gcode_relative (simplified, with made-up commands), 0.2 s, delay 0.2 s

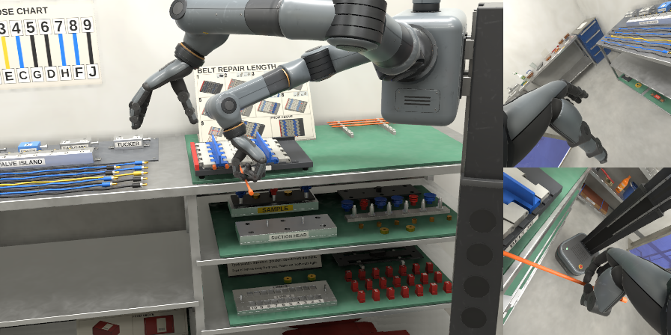R 503 51 44, 23 13 -96, -94 -24 -26, 0, tips 17 37 107, 24 53 108, 6 44 70, -13 41 62. L 542 404 303, 0 0 -100, -92 -39 0, 96, tips 17 13 122, 29 -106 123, 6 -107 125, -18 -107 121. Base. Camera -87 1515 598, 35 -89 -31, -93 -35 -3

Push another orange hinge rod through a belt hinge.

T1 G91 G1 X1.3 Y-2.1 Z0.4
T1 M100 (index) 0.1 -1.1 -0.6
